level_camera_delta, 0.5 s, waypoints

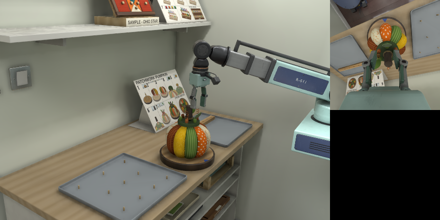R 148 399 1281, 0 100 0, -78 0 -62, 44. Base. Camera 661, 1 32 95, 100 -2 0

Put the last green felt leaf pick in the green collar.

R518463607500590499552 B500500500
